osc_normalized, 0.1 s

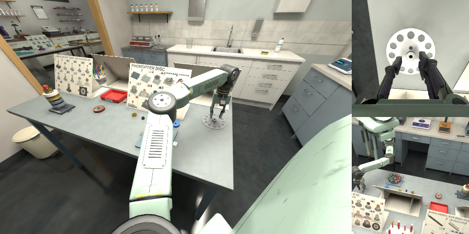R 539 -552 52, 0 0 -100, 74 67 0, 41. Base. Head -34 40. Camera 226 -48 492, 63 -43 -64, -56 -83 0

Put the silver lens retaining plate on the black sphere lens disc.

[0.000, 0.000, 0.000, 0.000, 0.000, 0.000, 0.31, 0.000, 0.000, 0.000, 0.000, 0.000]
